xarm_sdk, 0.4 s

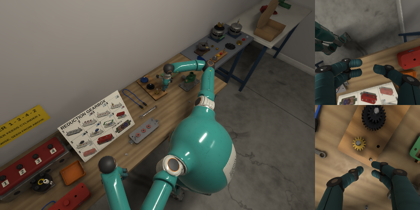R 424 -370 86, 10 -7 -99, 23 -97 9, 18, tips 0 -18 146, 12 17 146, -12 17 147. L 297 397 199, -1 0 -100, 62 78 -1, 22, tips 0 20 129, 12 -19 130, -12 -19 130. Base. Camera 10 514 1195, 28 -52 -81, -87 -50 2
right.set_servo_cartesian([424.5, -370.2, 85.9, 174.6, -4.4, 13.5])
right.set_gripper_position(119)
right.move_thumb(0.0, -18.0, 145.8)
right.move_index(11.5, 16.8, 146.4)
right.move_middle(-11.5, 16.5, 146.7)
left.set_servo_cartesian([297.1, 397.2, 198.6, -179.6, -0.2, 141.4])
left.set_gripper_position(148)
left.move_thumb(0.0, 20.4, 129.4)
left.move_index(11.5, -18.6, 130.4)
left.move_middle(-11.5, -18.6, 130.5)
base.move(0.0, 0.0, 0.0)

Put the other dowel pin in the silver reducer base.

right.set_servo_cartesian([433.8, -386.8, 57.5, 173.5, -4.7, 14.6])
right.set_gripper_position(116)
right.move_thumb(0.0, -18.1, 145.8)
right.move_index(11.5, 16.9, 146.4)
right.move_middle(-11.5, 16.2, 146.7)
left.set_servo_cartesian([297.4, 397.3, 198.3, -179.7, -0.2, 141.3])
left.set_gripper_position(150)
left.move_thumb(0.0, 19.6, 129.0)
left.move_index(11.5, -18.7, 130.5)
left.move_middle(-11.5, -18.1, 130.3)
base.move(0.0, -0.1, 0.0)
